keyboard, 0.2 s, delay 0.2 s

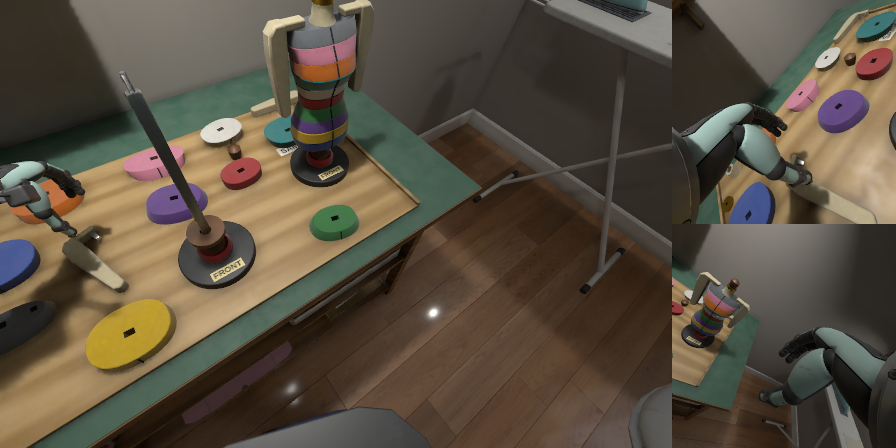R 286 44 311, -5 99 16, -32 -17 93, 51, tips 13 8 104, 18 71 105, 3 71 105. L -367 383 273, 14 99 6, 32 1 -95, 62, tips 13 -1 105, 18 -76 105, 3 -76 105. Base. Head -14 43. Camera 508, 5 82 56, 100 -6 0

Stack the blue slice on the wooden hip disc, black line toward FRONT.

L> a17 f16 w1 k2 q4 j2 x12 thumb 0 -10 1 index 0 8 0 middle 0 2 0
